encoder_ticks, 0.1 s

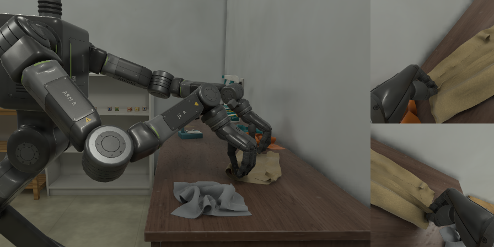R joints 44 23 -41 95 12 -91 60, 563 -164 831, 2 5 -100, 93 -37 0, 0, tips 15 37 125, 20 52 126, 4 49 126, -13 47 122, -27 49 109. L joints 71 14 -69 51 54 -52 16, 681 76 823, 0 0 -100, -93 36 0, 0, tips 14 -41 125, 20 -50 126, 4 -51 126, -13 -47 122, -28 -49 109. Torso joints 276. Base. Camera 371 -942 1108, 5 98 -18, 100 -4 1
2545,2306,1578,3133,2186,1014,2731,0,15,37,125,20,52,126,4,49,126,-13,47,122,-27,49,109,2856,2205,1259,2634,2664,1458,2235,0,14,-41,125,20,-50,126,4,-51,126,-13,-47,122,-28,-49,109,276,0,0,2048

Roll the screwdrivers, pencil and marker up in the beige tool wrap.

2544,2306,1578,3134,2186,1014,2730,1,17,59,117,19,37,120,5,42,122,-13,47,122,-28,49,109,2856,2205,1259,2633,2663,1458,2235,0,17,-62,117,20,-38,121,4,-44,123,-13,-48,122,-28,-50,109,276,0,0,2048
